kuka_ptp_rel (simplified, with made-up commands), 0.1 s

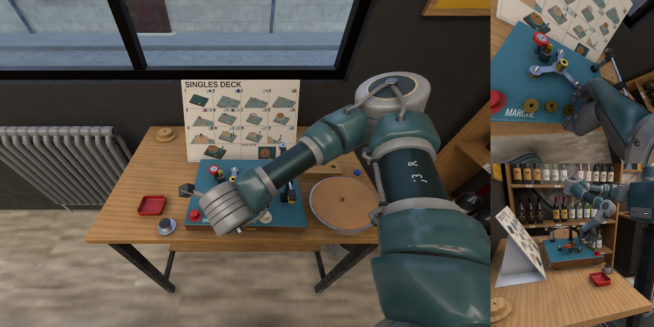R joints 101 32 -116 136 -120 99 -37, 400 -92 865, 0 -1 -100, 78 -62 0, 26, tips 15 19 124, 15 75 125, 7 44 74, -10 41 65, -22 39 58. Torso joints 624. Base. Camera 131 -24 1347, 68 -18 -71, -26 -97 0

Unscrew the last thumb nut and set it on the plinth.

PTP_REL {A1 0.41, A2 0.16, A3 0.37, A4 0.09, A5 0.55, A6 0.11, A7 -0.29}
GRIP(7.4)
SET_thumb({thumb_x -0.1, thumb_y 5.4, thumb_z -1.1})
SET_index({index_x 0.2, index_y -5.5, index_z -1.2})
SET_middle({middle_x 0.0, middle_y 0.0, middle_z -1.8})
SET_ring({ring_x 0.0, ring_y 0.0, ring_z -1.6})
SET_little({little_x 0.4, little_y 0.6, little_z -1.8})
